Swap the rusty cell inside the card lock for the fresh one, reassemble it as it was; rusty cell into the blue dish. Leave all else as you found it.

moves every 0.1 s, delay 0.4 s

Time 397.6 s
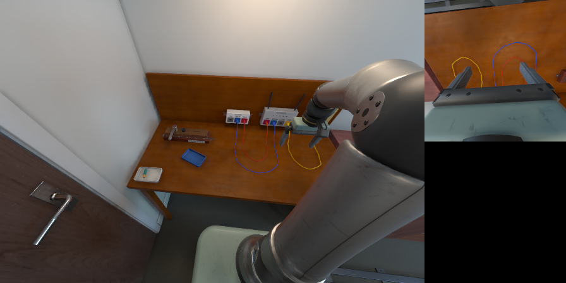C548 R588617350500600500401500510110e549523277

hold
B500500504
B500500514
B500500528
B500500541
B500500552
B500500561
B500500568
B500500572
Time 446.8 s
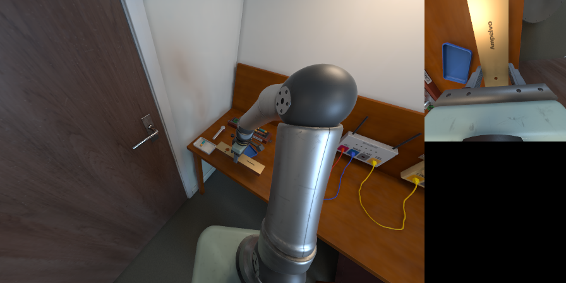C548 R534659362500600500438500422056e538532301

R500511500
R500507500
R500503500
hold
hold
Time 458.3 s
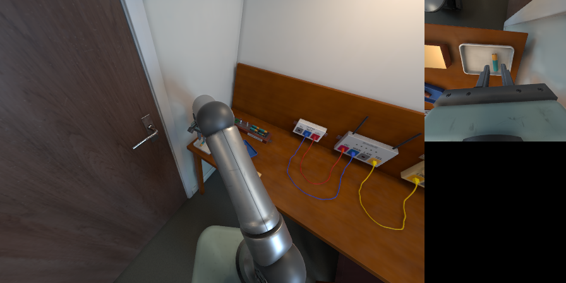C548 R485667401500600501412500548024e501562325

hold
R500501500
R500500500500500500476
hold
hold
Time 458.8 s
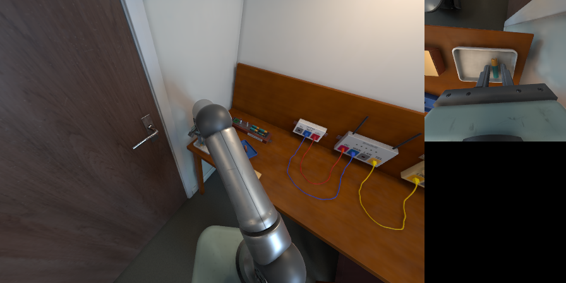C548 R485673401500600500413500549024e500566327

hold
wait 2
R500494500
R500486500
R500474500
R501465500
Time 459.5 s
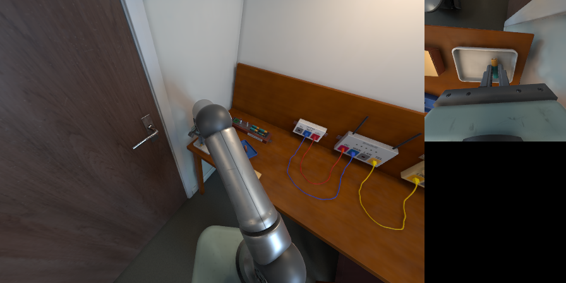C548 R485674401500600500413500549012e500566327

R508465501500498500500
R516470502500494500500
R530476504500488500500
R541481506500482500500
R548486508499478500500
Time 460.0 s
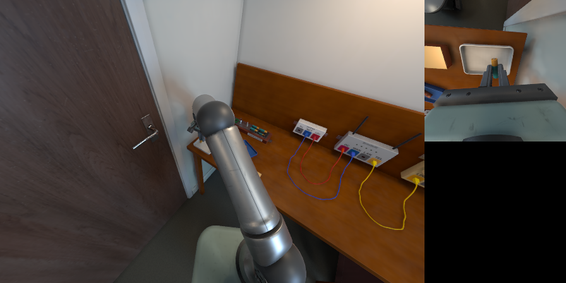C548 R485663401500600500413500549012e502561324

R550489508499477500500
R552492508500477500500
R552495508500477500500
R552497508500477500500
R552498508500477499500
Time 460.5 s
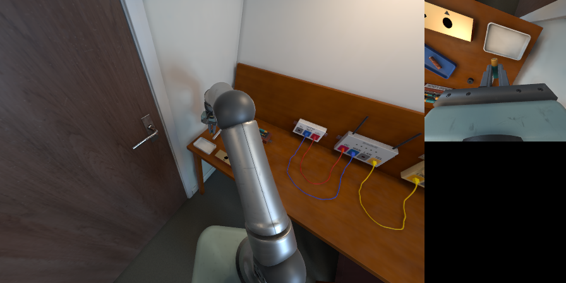C548 R502650404500600500403500524012e514553323

R552499508501476499500
R552501509500476500500
R553502509500477500500
R553503508500477500500
R552504507500477500500
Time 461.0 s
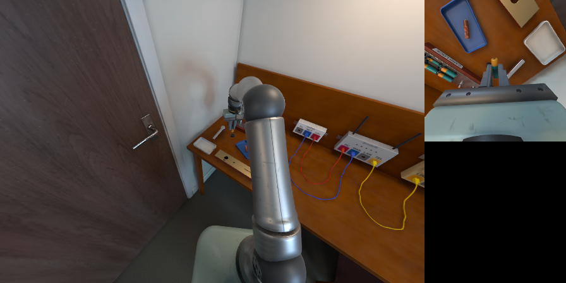C548 R531647408500600500402500480012e531552326

R551507508500477500500
R547509508501480500500e524515508
R540512507501485500500
R526516504500491499500
R515520502
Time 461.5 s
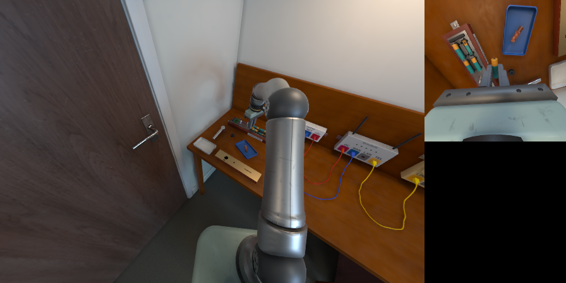C548 R561649413500600500421500439012e548556330

R505518501
R501515501
R500508500
hold
hold
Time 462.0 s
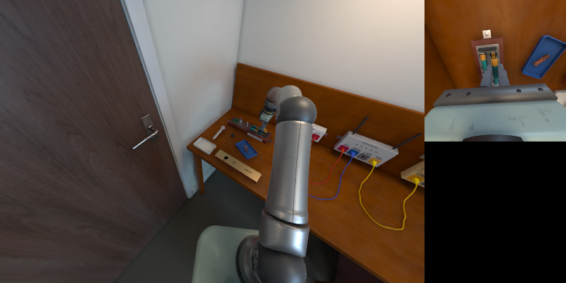C548 R579657416500600500438500422012e558565334

hold
hold
hold
hold
R499502501500499501500
